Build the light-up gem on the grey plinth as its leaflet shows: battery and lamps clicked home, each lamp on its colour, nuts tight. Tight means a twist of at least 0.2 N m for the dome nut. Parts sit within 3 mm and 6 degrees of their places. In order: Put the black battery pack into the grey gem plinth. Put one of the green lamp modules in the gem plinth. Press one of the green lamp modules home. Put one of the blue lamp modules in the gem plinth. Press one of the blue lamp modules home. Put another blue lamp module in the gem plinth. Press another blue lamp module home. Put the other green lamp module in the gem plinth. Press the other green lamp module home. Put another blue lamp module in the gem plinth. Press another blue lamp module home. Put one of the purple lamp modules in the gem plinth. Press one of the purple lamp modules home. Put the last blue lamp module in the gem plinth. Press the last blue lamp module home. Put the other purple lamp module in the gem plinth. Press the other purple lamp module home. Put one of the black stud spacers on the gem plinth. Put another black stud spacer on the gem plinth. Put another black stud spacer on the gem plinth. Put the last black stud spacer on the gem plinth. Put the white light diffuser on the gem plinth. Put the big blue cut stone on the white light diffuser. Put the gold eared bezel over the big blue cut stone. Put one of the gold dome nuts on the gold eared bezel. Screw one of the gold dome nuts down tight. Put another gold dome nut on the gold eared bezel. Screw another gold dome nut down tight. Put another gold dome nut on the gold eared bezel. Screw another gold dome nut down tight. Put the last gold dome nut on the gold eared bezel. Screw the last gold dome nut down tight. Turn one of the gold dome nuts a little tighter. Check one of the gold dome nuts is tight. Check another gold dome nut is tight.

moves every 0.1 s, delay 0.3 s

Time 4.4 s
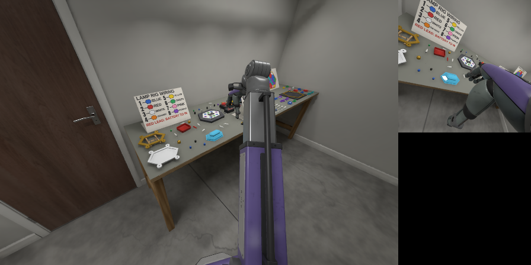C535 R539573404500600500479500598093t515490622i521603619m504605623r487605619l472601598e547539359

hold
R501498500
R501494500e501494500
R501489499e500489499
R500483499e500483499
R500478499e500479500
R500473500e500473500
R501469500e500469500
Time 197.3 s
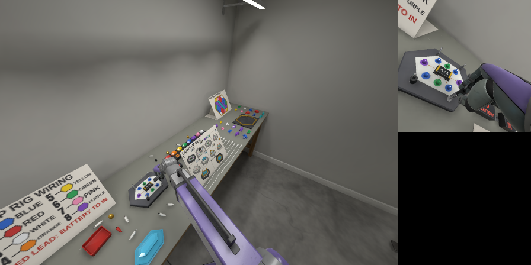C535 R435684385500600500424500565007t515536621i524559622m506558623r492529564l483531557e473632349

R502509501
R502510501
R502508501
R501506500500500501500
R501506500
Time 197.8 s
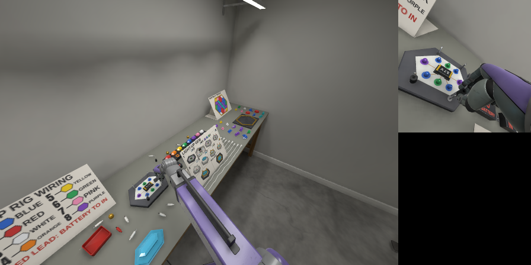C535 R435685385500600500424500565007t515536621i524559622m506558623r492529564l483531557e473633349

hold
hold
hold
hold
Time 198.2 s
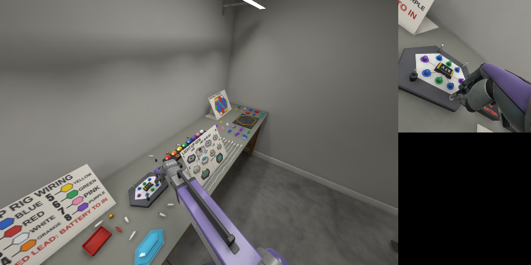C535 R435689385499600500424500565007t515536621i524559622m506558623r492529564l483531557e474636350

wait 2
R501505500
R501512500
R501519499
R501522499
R501519499
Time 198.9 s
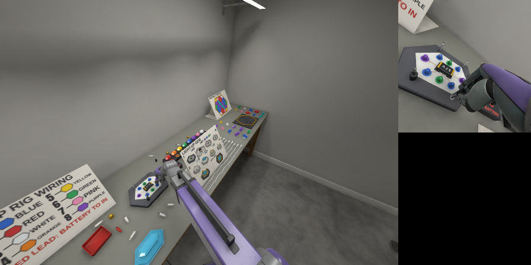C535 R435690386500600500424500565007t515536621i524559622m506558623r492529564l483531557e474637350

R501513500
R502506500
hold
hold
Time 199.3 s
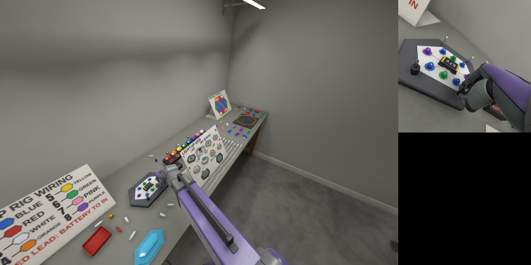C535 R435698385500600500424500565007t515536621i524559622m506558623r492529564l483531557e474643350

hold
R501499500500501500500t500503499i499499500m500498499
Rt500501500i499500500m500501500r500500499l499500500
Rt500499500i500501500r500500499l501500500
R501498499m500501500r500500501l501500500
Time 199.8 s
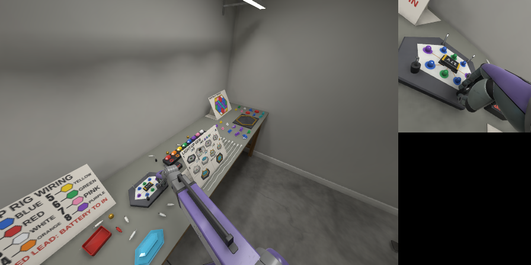C535 R436699386499600500424500565007t515536621i524559622m506558623r492529564l483531557e474644350

R501491500t500499500i501501500m500501500r500500501l501500500
R500482501t500499500i500501500m500501500r499500500
R496471510500501500500t500495500i500505500m500506500r499500500l500500501
R491466522500502500500t500492500i500509500m500509500r500500503l499501505
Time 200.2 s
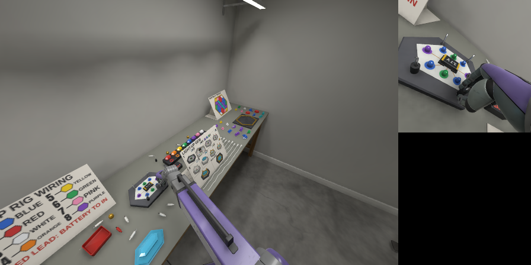C535 R436699386500600500425500566010t515535622i524561622m506560623r493529564l483531556e474644350

R484475538500504500500t500493500r500501510l499500507
R478489549500506500500t501498499i500505501l500500510
R476501555500507500500t500499500i500501501r499502508l500501507
R476504557500507500500r499502505l500501506
